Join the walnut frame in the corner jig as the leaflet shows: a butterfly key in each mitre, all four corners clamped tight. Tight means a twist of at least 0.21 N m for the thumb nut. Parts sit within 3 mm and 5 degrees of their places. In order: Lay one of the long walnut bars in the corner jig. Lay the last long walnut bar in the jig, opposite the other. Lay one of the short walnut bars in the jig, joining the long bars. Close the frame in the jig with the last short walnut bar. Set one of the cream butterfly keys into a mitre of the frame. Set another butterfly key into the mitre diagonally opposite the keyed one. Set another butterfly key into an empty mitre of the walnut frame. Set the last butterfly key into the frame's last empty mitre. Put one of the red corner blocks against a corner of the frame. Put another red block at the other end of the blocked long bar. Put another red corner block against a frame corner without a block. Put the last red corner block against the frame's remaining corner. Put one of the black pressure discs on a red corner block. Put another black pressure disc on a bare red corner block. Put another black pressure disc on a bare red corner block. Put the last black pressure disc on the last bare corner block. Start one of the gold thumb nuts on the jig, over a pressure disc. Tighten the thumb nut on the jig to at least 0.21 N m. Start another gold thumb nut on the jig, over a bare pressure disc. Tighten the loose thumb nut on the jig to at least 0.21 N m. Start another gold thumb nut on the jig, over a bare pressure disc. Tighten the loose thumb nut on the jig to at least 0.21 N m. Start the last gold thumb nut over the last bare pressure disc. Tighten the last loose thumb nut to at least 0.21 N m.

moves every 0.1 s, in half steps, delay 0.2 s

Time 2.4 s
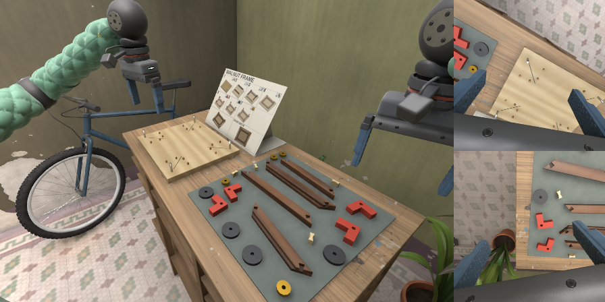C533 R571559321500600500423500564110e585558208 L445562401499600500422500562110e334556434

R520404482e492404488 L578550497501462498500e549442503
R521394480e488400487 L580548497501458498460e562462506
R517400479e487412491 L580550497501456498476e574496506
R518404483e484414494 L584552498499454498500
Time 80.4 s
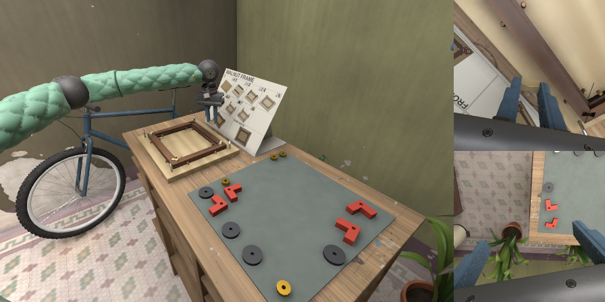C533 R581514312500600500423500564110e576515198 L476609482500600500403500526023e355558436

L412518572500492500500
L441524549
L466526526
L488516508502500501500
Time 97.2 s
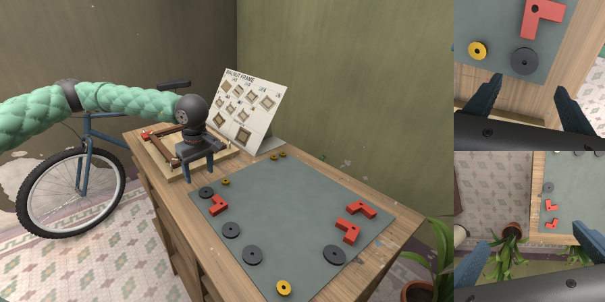C533 R581514312500600500423500564110e576515199 L481612379499600501422500438069e372561435

L533522454
L515518477
hold
hold
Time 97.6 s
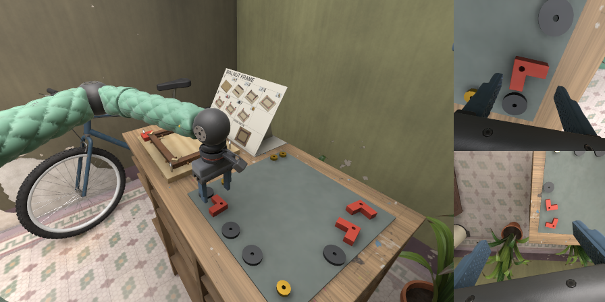C533 R581514312500600500423500564110e576515199 L491616365499600501422500438069e385563432

L498498499
hold
hold
hold
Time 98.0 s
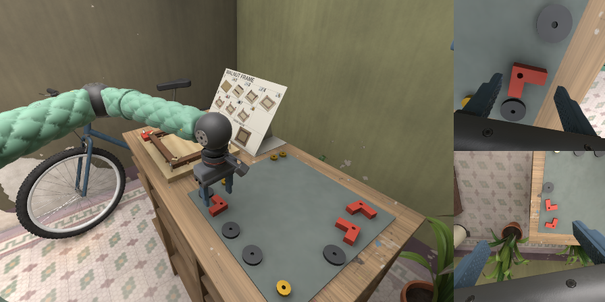C533 R581514312500600500423500564110e576515199 L492617365500600500422500438069e386564432

L495498504
hold
L494498502
hold
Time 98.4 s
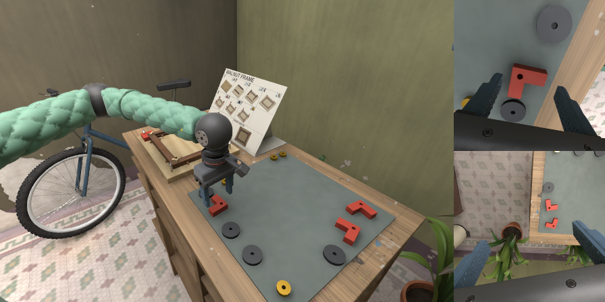C533 R581514312500600500423500564110e576515199 L491617365500600500422500438069e385564432

hold
L498512499
L498528501
L498542501
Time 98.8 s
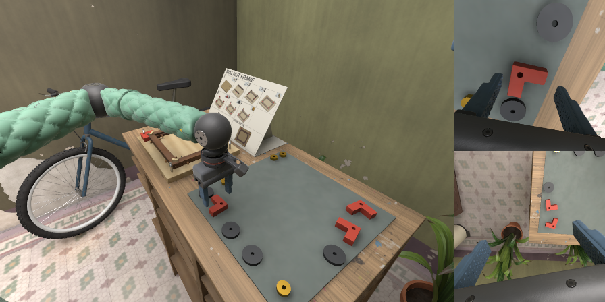C533 R581514312500600500423500564110e576515199 L491617365500600500422500438069e385564432

L498546499
L498538499
L498522499
hold
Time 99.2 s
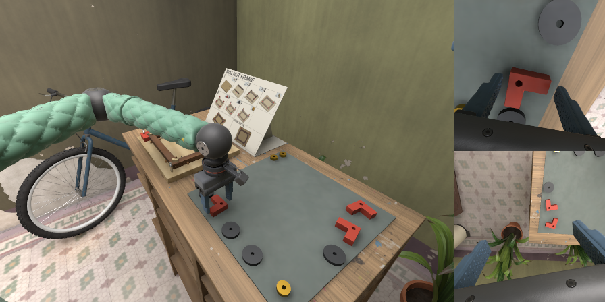C533 R581514312500600500423500564110e576515199 L491626365500600500422500438069e385569432

hold
L498498501
L498498501500500500460
L496498501500500500460
